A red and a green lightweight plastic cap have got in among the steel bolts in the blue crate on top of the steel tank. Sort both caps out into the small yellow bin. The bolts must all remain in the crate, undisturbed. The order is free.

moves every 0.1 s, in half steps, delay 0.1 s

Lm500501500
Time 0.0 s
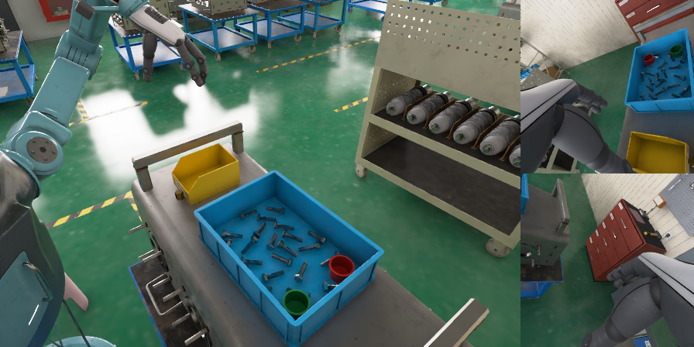C539 R420574231500600500599500483096t515488623i521606624m504606625e355569194 L452572416500600500401500516096t515512623i521394624m504394625e386573453

L510504485500502500500t500494501i500506501m500506500
L526512464500504500500t500489501i500511501m500512500
L539520442501508498500t500488501i500512501m500512500
L548526429500510497500t500487500i500512500m500512500
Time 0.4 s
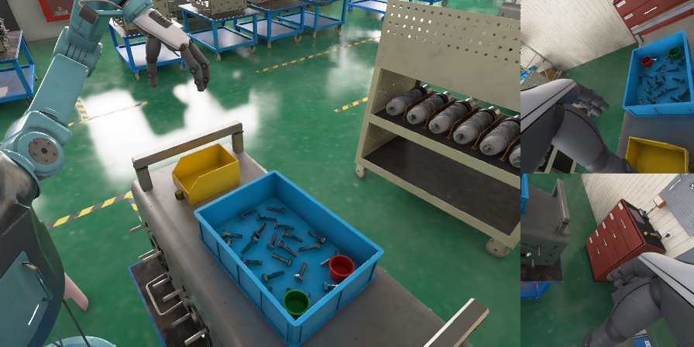C539 R420574231500600500599500483096t515488623i521606624m504606625e355569194 L457574410500600501402500519082t515502624i521405626m504405625e387568451

L553530422498512496500t500488500i500511500m500512500
L555530419498514496500t500488500i500511500m500512500
L557532418497516498500t500488500i500511500m500512500
L555532416497518498500t500489500i500511500m500512500
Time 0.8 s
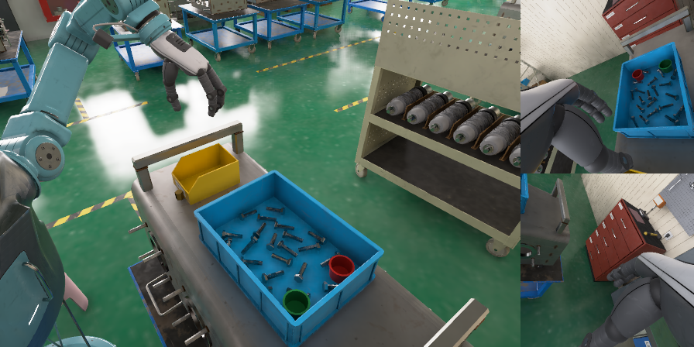C539 R420574231500600500599500483096t515488623i521606624m504606625e355569194 L468581393501600500404501529053t515487624i521419626m504419625e393558445

L555532419498518496500t500490500i500512500m500512500
L555534419496518495500t500491500i500513500m500512500
L555536419496518495500t500491500i500511500m500511500
L555536419496518495500t500490500m500505500
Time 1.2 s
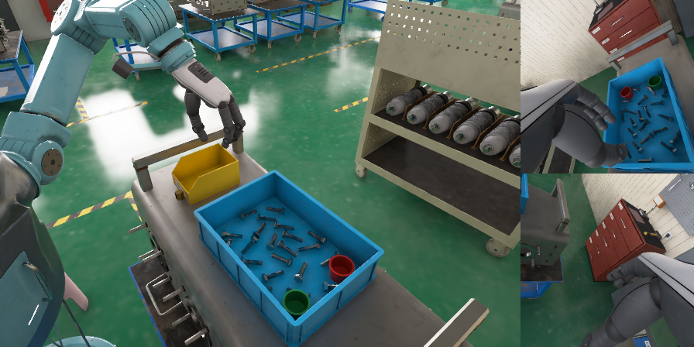C539 R420574231500600500599500483096t515488623i521606624m504606625e355569194 L480588376503600499409504541026t515476625i521434626m504434626e404551436

L554536421496518495500t500497499i500504499m500502499
L554538421496518495500t501485495i499512496m500507497
L556542422498518496500t500499500i500501500m500501500
L555544424498518496500t501489497i500506498m500503499e579518455
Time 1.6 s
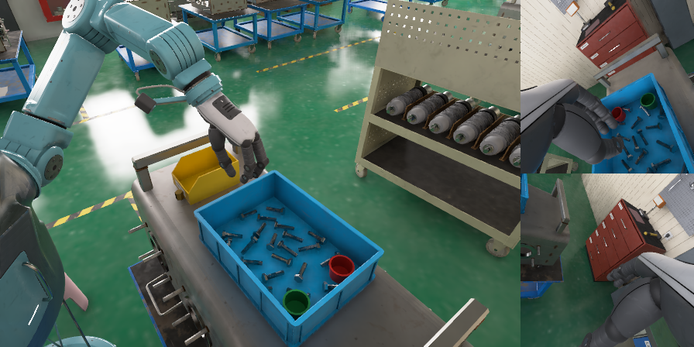C539 R420574231500600500599500483096t515488623i521606624m504606625e355569194 L491596359505600497415506552008t516464622i520444624m504440624e418548425

L554546425495518497500t502482493i500511496m500505498e582538465
L552550427495518497500t500502501i500498501m500499501e580548467
L551554428498516496500t499510504i500491503e578554463
L549558432498514496500e571558462
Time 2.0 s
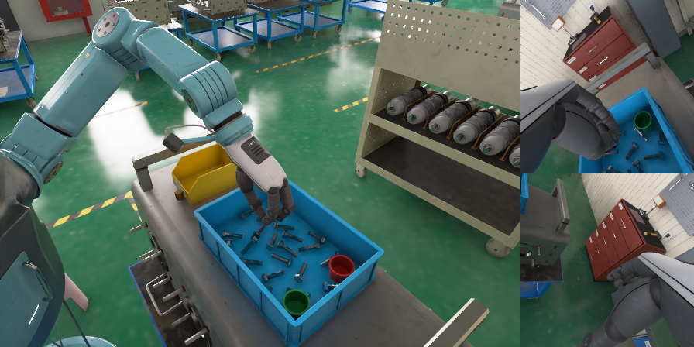C539 R420573231500600500599500483096t515488623i521606624m504606625e354569194 L502606343506600495422508563007t516463623i521442625m504440625e435557417

L541562443498512496500e558556468
L534564456497510498500m500499500e545548471
L524558470497508498500
L513550482498506499500
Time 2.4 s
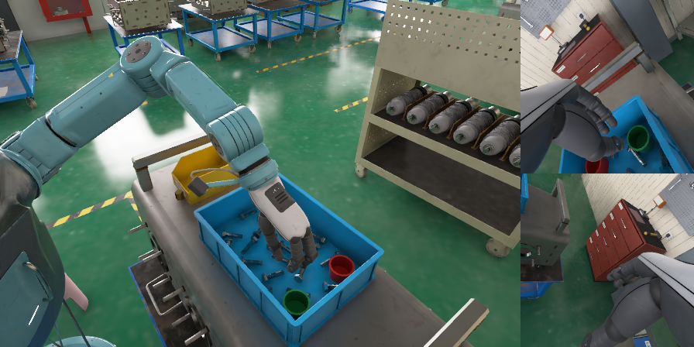C539 R420574231500600500599500483096t515488623i521606624m504606625e354569194 L509619333507600493428510568016t515468625i521438626m504438625e445566411

L506534492500504497500
L502516497
hold
L499500502
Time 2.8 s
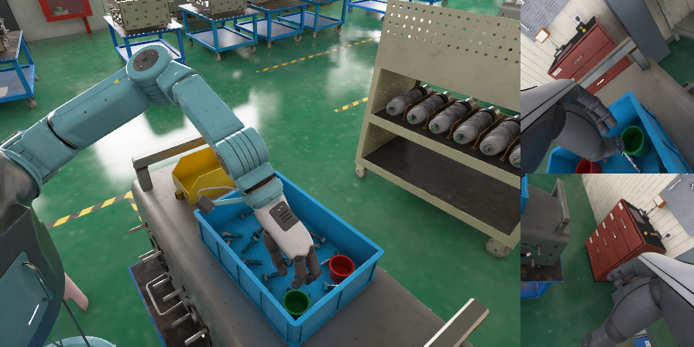C539 R420574231500600500599500483096t515488623i521606624m504606625e355569194 L510624332508599493429511570016t515469625i521438626m504438625e446568410

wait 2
L500502500
L498520499
L498540499
L498550499
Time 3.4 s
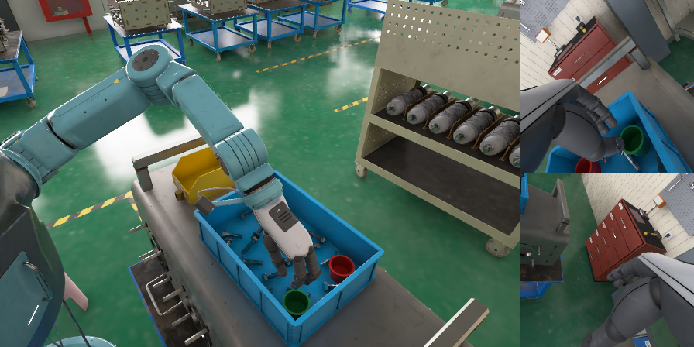C539 R420574231500600500599500483096t515488623i521606624m504606625e355569194 L510627332508599493429511570016t515469625i521438626m504438625e447569410

L500552500
L498546499
L500538500
L500526500
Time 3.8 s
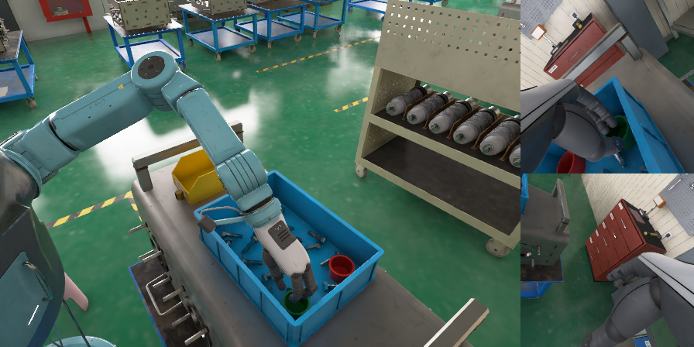C539 R420574231500600500599500483096t515488623i521606624m504606625e355569194 L510637332508599493429511570016t515469625i521438626m504438625e448572409

L500518500
hold
hold
hold
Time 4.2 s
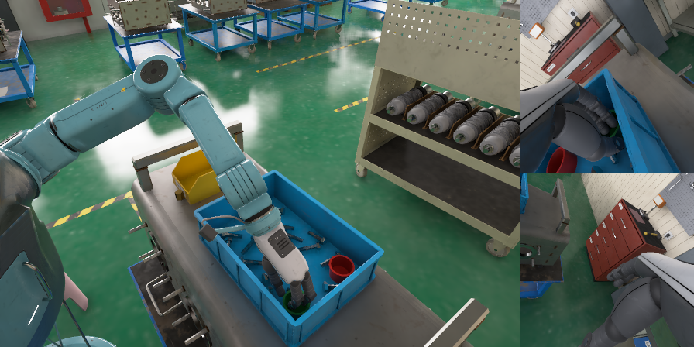C539 R420574231500600500599500483096t515488623i521606624m504606625e355569194 L510640332508599493429511570016t515469625i521438626m504438625e449573409

Lt500494500i500506500m500505500
hold
Lt500494500i500506500m500505500
Lt500494500i500506500m500505500
Lt500495500i500506500m500505500
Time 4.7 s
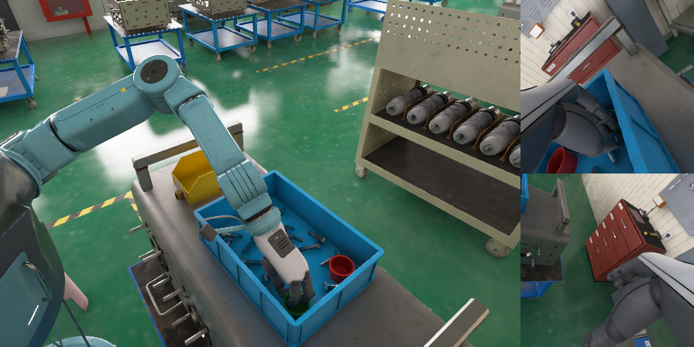C539 R420574231500600500599500483096t515488623i521606624m504606625e355569194 L510640332508599493429511570004t515463625i521444626m504443625e449573409

Lt500499499i500502499m500503500
Lt500494498i500504498m500501499
Lt501489496i500506497m500502498
L500490500
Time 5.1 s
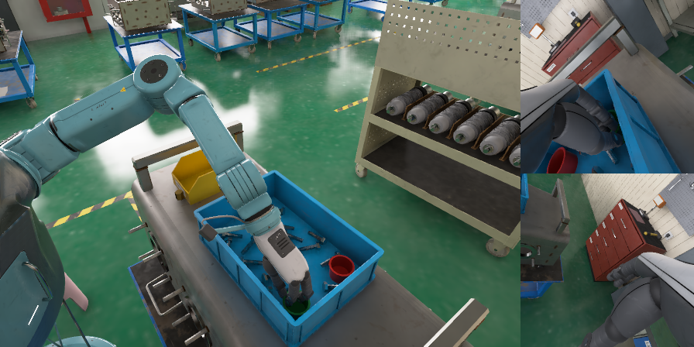C539 R420574231500600500599500483096t515488623i521606624m504606625e355569194 L510640332508599493429511570002t515462625i521446626m504445626e449573409

L500468500
L498442506
L493424513500498500500m500503499
L484422533500494500500
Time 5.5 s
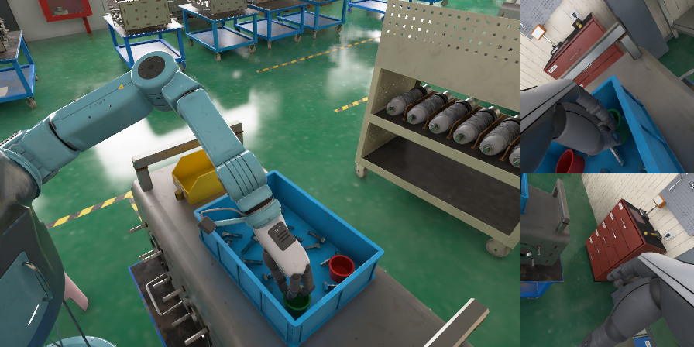C539 R420574231500600500599500483096t515488623i521606624m504606625e355569194 L509631333508599493429511569001t516461625i521446626m504444625e446569411

L471434558502492501500
L460452580500490503500
L456466589499488502500e442500581
L454478592500488500500e438512583
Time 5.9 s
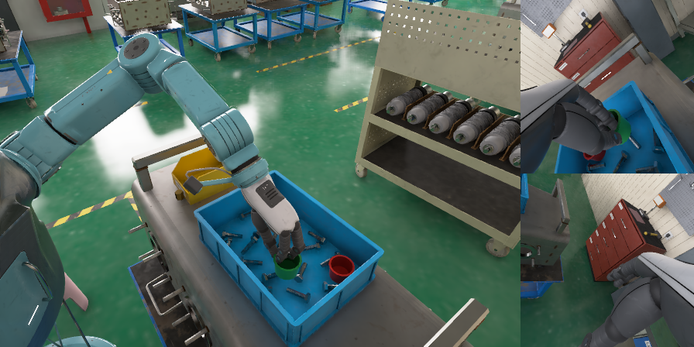C539 R420574231500600500599500483096t515488623i521606624m504606625e355569194 L503619346508599493424511565001t516461625i521446626m504444626e436565425

L452486594502488501500e437520578
L452492594502486501500e434530575
L454498595502486501500
L454500595500486503500
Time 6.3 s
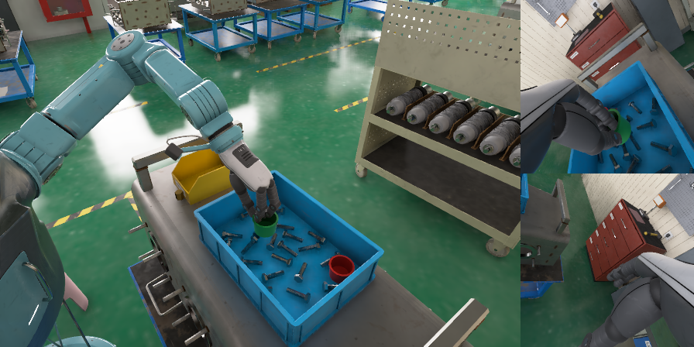C539 R420574231500600500599500483096t515488623i521606624m504606625e355569194 L493616365509599494419511557001t516461625i521446626m504444626e421572441

L453500597500486503500
L453502597502486501500
L453502597502484501500
L454502595502486501500
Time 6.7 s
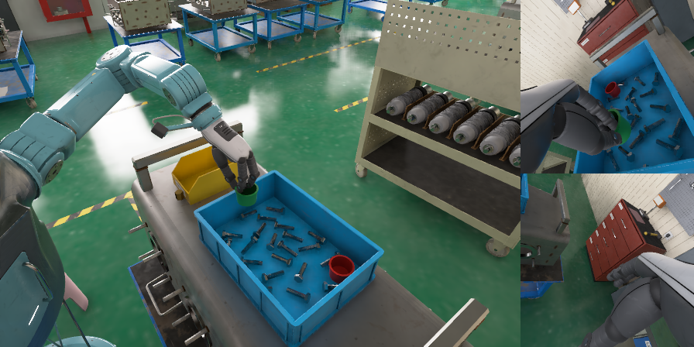C539 R420574231500600500599500483096t515488623i521606624m504606625e355569194 L483616386510599494413511548001t516461625i521446626m504444626e407587453

L453502597502486501500
L453502597502486501500
L454504595502488501500e450590504
L456506589500490503500t501491497m500504498
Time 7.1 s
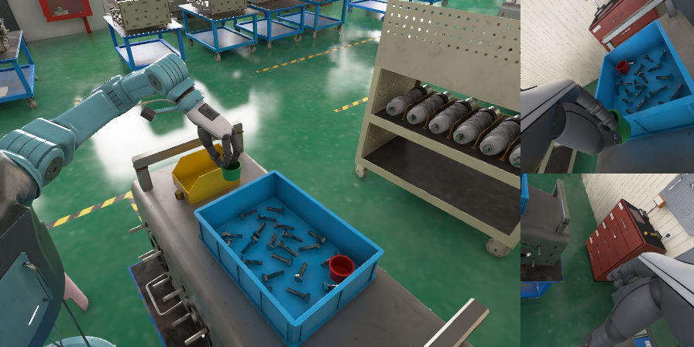C539 R420574231500600500599500483096t515488623i521606624m504606625e355569194 L473616405511599495409512539001t516461625i521446626m504444626e395609456

L459508581502490504500
L467510570503492502500
L476514554502494501500
L484512536
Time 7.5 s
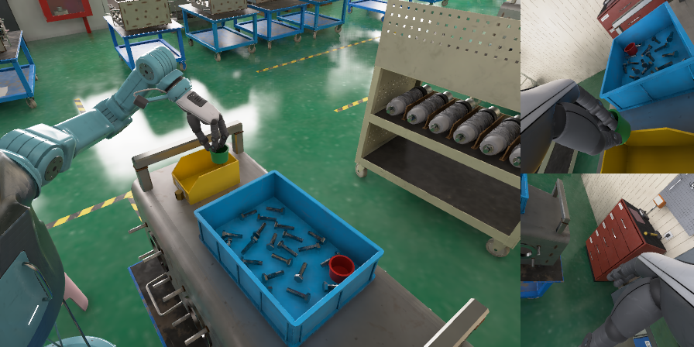C539 R420574231500600500599500483096t515488623i521606624m504606625e355569194 L466618421510599496407511534001t516461625i521446626m504444625e389620454

L493506517502498501500
hold
hold
hold
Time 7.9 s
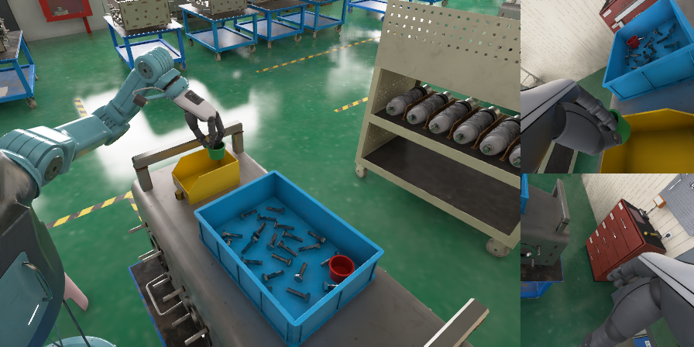C539 R420574231500600500599500483096t515488623i521606624m504606625e355569194 L464619425510599496406511533001t516461625i521446626m504444625e388622454

L500520500
L500540500
L500554500
L500556500
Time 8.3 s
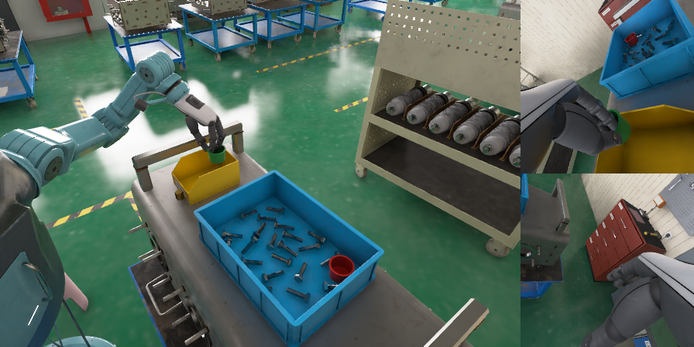C539 R420574231500600500599500483096t515488623i521606624m504606625e355569194 L464624425510599497406510533001t516461625i521446626m504444625e385626452

L498556499
L500550500
L500542500
L500534500
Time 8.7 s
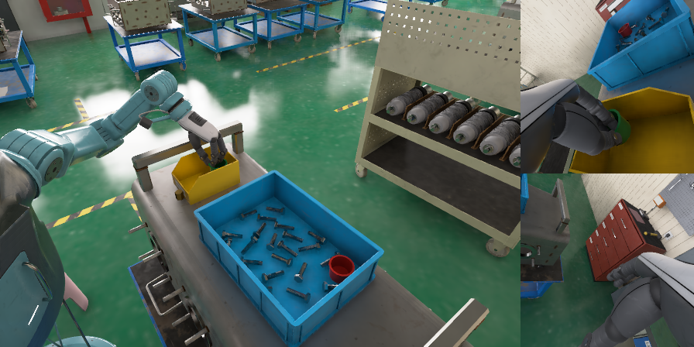C539 R420574231500600500599500483096t515488623i521606624m504606625e355569194 L464635425510599497406510533001t516461625i521446626m504444625e381632450

L500524500
L500516500
hold
L500502500
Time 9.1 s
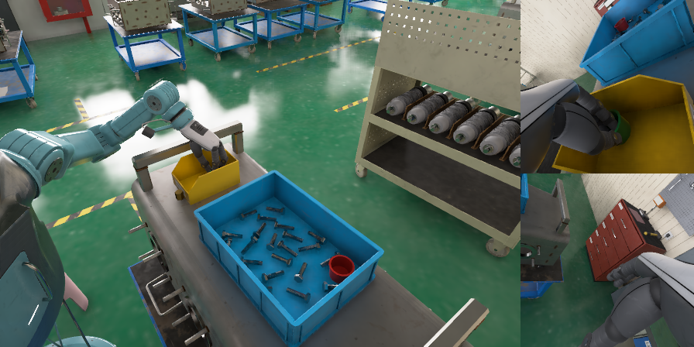C539 R420574231500600500599500483096t515488623i521606624m504606625e355569194 L464640425510599497406510533001t516461625i521446626m504444625e379634448

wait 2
L500500500t500495499i499503499m500502499
Lt500499500i500501500m500501500
Lt500501500i500499500m500499500
Lt500501500i500498500m500498500
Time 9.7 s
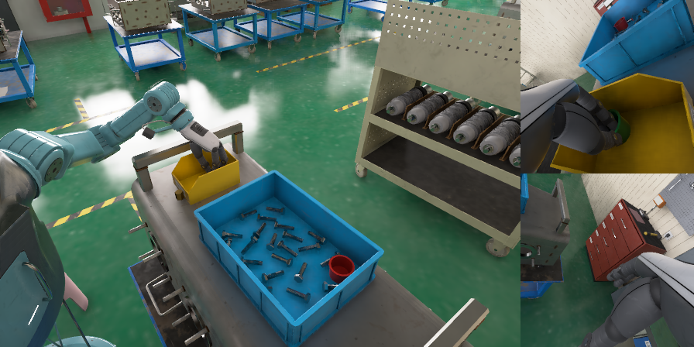C539 R420574231500600500599500483096t515488623i521606624m504606625e355569194 L464640425510599497406510533002t515462625i521445626m504444625e379634448

Lt500502500i500498500m500497500
Lt500503500i500497500m500497500
Lt500506500i500493500m500494500
Li500494500m500496500
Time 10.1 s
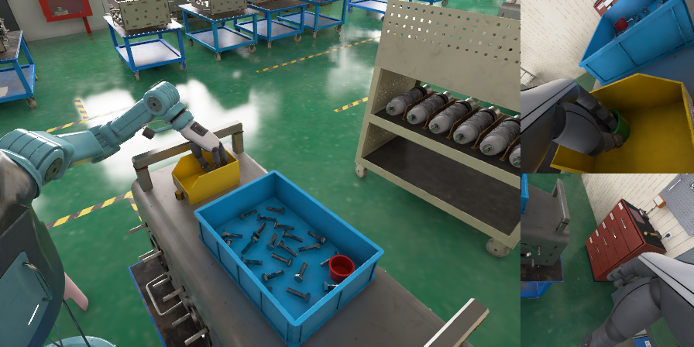C539 R420574231500600500599500483096t515488623i521606624m504606625e355569194 L464640425510599497406510533008t515465625i521443626m504441625e379634448

hold
hold
Lt500500499
hold
L501484498
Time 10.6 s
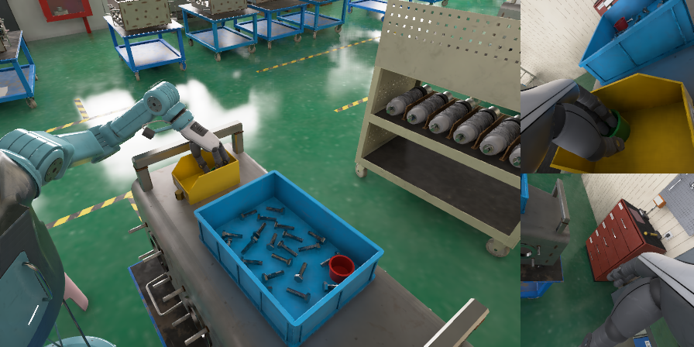C539 R420574231500600500599500483096t515488623i521606624m504606625e355569194 L464640425510599497406510533016t515469624i521437626m504438625e379634448

L501456498
L512432487500498500500
L532424466
L550434445500496500500
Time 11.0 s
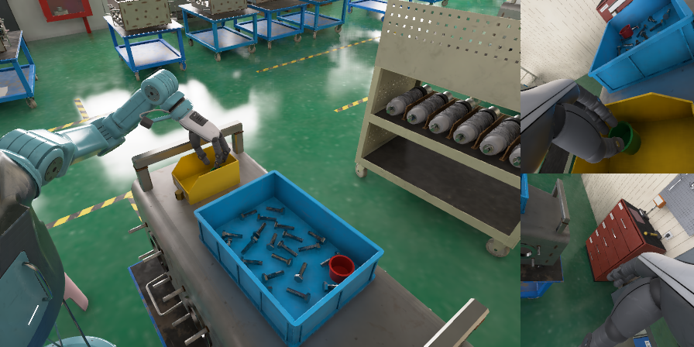C539 R420574231500600500599500483096t515488623i521606624m504606625e355569194 L467628421510599497406510532016t515469624i521437626m504438625e387625452

L562454431500496500500
L569474424500494500500
L573488419498494499500
L574496418498494499500
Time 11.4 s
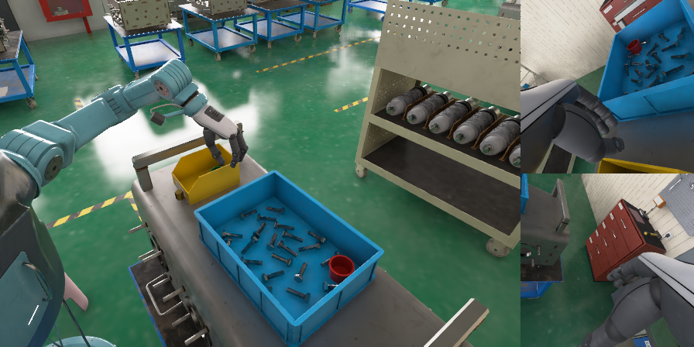C539 R420574231500600500599500483096t515488623i521606624m504606625e355569194 L481621406509600498405509528016t515469624i521437626m504438625e400601456

L574500420500494497500e568376470
L574502420500494497500e574392455
L574502418497496498500
L574500418497496498500
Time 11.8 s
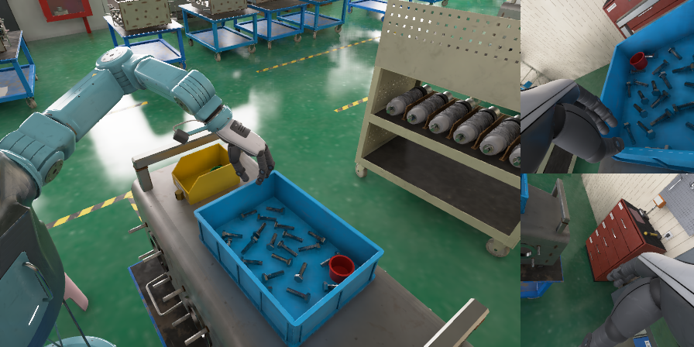C539 R420574231500600500599500483096t515488623i521606624m504606625e355569194 L497621389509600498403510524016t515469624i521437626m504438625e415576446

L574502418498494499500
L575502416500494497500
L575502416500494497500
L574502418
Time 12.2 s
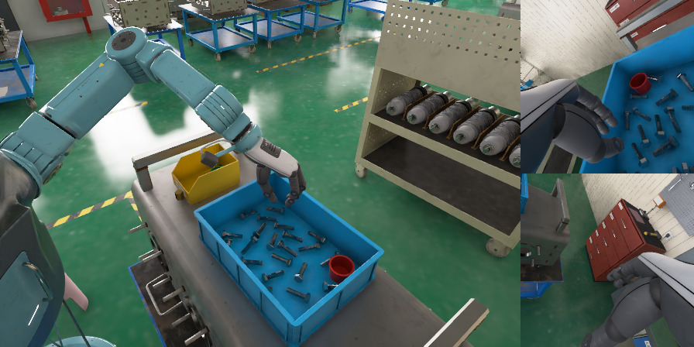C539 R420574231500600500599500483096t515488623i521606624m504606625e355569194 L512621372510600499403510520016t515469624i521437626m504438625e432565428

L575502419498496499500e570504412
L572504424498496499500e565530426
L564508431500496497500e559540431
L552512444e550546445
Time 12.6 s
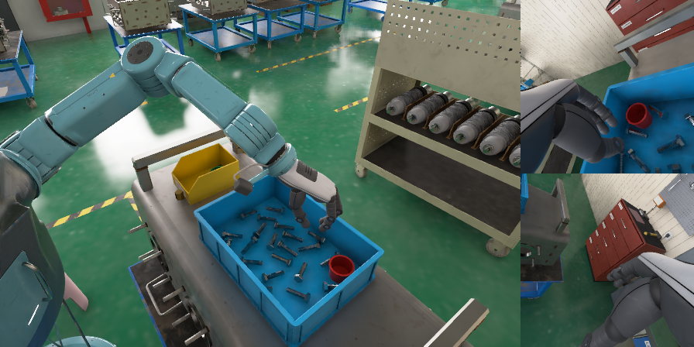C539 R420574231500600500599500483096t515488623i521606624m504606625e355569194 L527622355510600498402510517016t515469624i521437626m504438625e445568411

Re500500500 L538514454e543570464
L527514473498498499500e535586486
Le520558497
L506502502
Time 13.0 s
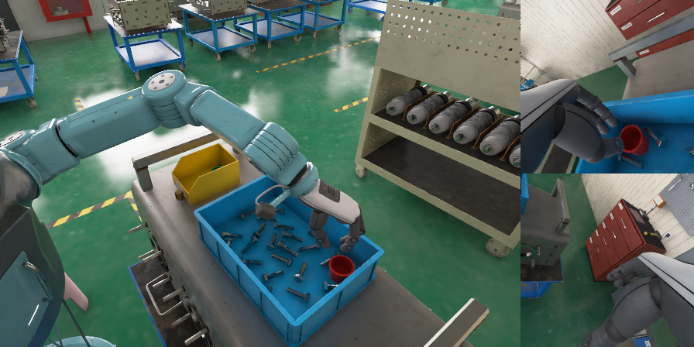C539 R420574231500600500599500483096t515488623i521606624m504606625e355570194 L533624349510600498402510516016t515469624i521437626m504438625e452582406

hold
hold
hold
hold
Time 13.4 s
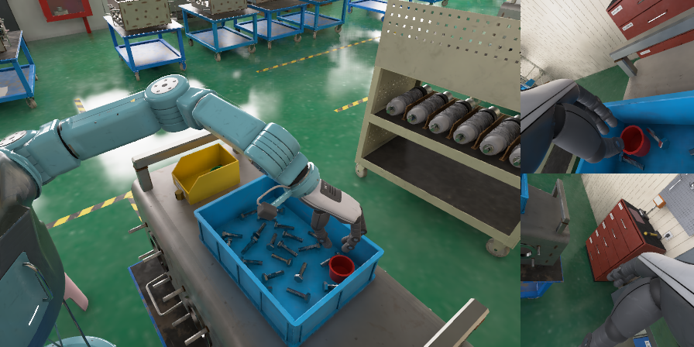C539 R420574231500600500599500483096t515488623i521606624m504606625e355569194 L533624349510599498402511516016t515469624i521437626m504438625e452582406

L498520499
L498540499
L500554500
L500552500e500504500
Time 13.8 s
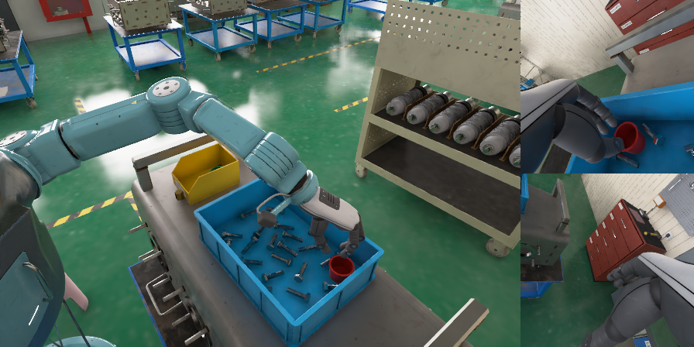C539 R420574231500600500599500483096t515488623i521606624m504606625e355569194 L533631349510599498402511516016t515469624i521437626m504438625e453584407

L500546500
L500534500
L500528500
L500518500
